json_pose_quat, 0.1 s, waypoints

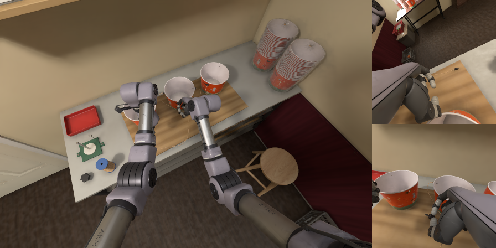R 604 -82 152, -12 47 -87, 99 7 -10, 0, tips 15 35 109, 22 54 110, 5 45 63, -12 43 56, -28 40 51. L 576 96 161, 30 15 -94, 84 42 34, 9, tips 15 -29 108, 22 -63 109, 5 -43 74, -11 -40 66, -27 -38 59. Base. Camera 219 -15 859, 41 -10 -91, -24 -97 0
{"right": {"position": [0.604, -0.082, 0.152], "rotation": [0.211, -0.670, -0.699, -0.134], "gripper": 0.000, "thumb": [0.015, 0.035, 0.109], "index": [0.022, 0.054, 0.110], "middle": [0.005, 0.045, 0.063], "ring": [-0.012, 0.043, 0.056], "little": [-0.028, 0.040, 0.051]}, "left": {"position": [0.576, 0.096, 0.161], "rotation": [0.092, 0.519, 0.838, 0.144], "gripper": 0.009, "thumb": [0.015, -0.029, 0.108], "index": [0.022, -0.063, 0.109], "middle": [0.005, -0.043, 0.074], "ring": [-0.011, -0.040, 0.066], "little": [-0.027, -0.038, 0.059]}, "base": [0.000, 0.000, 0.000]}

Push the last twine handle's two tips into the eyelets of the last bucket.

{"right": {"position": [0.590, -0.080, 0.156], "rotation": [0.237, -0.665, -0.692, -0.148], "thumb": [0.018, 0.046, 0.104], "index": [0.021, 0.042, 0.100], "little": [-0.028, 0.041, 0.051]}, "left": {"position": [0.525, 0.117, 0.096], "rotation": [0.068, 0.523, 0.840, 0.127], "thumb": [0.016, -0.030, 0.108], "ring": [-0.012, -0.041, 0.065]}}
